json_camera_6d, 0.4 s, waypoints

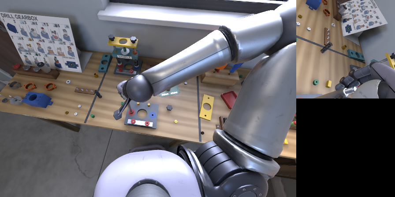R -88 -1 484, 2 46 89, -64 -67 37, 3, tips 12 32 103, 20 49 105, 5 47 104, -8 34 50. Base. Head -6 63. Camera 617, 0 -45 -89
{"arm": {"position": [-0.088, -0.001, 0.484], "rotation": [-0.768, 0.574, -0.285, -0.640, -0.675, 0.368], "gripper": 0.003, "thumb": [0.012, 0.032, 0.103], "index": [0.020, 0.049, 0.105], "middle": [0.005, 0.047, 0.104], "ring": [-0.008, 0.034, 0.050]}, "base": [0.000, 0.000, 0.000], "head": [-0.100, 1.098]}

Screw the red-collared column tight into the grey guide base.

{"arm": {"position": [-0.091, -0.003, 0.483], "rotation": [-0.915, -0.358, 0.188, 0.404, -0.816, 0.413], "gripper": 0.000, "thumb": [0.015, 0.045, 0.098], "index": [0.018, 0.041, 0.103], "middle": [0.005, 0.041, 0.101], "ring": [-0.008, 0.035, 0.048]}, "base": [0.000, 0.000, 0.000], "head": [-0.099, 1.096]}
